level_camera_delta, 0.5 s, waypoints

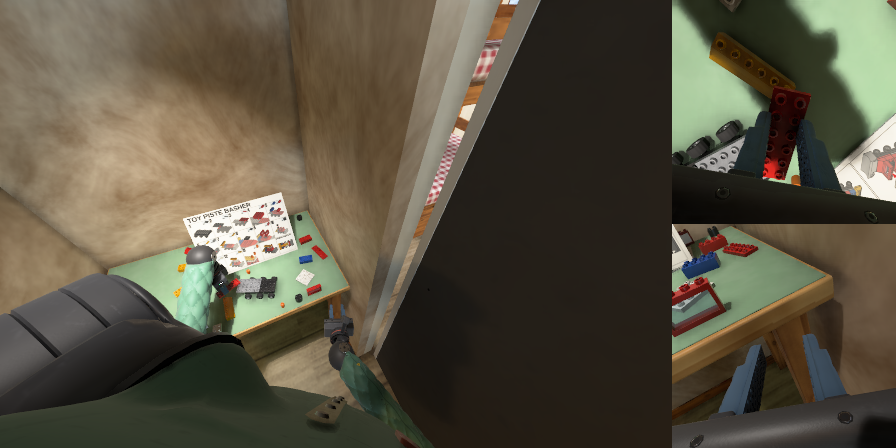R 4 920 413, -7 33 94, 100 5 6, 35. L -455 829 453, 0 100 0, -75 0 66, 25. Base. Head 25 45. Camera 913, 0 71 70, 100 0 0

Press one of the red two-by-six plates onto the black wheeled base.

R500500500 L626492547501570499475 B500500500 E499500
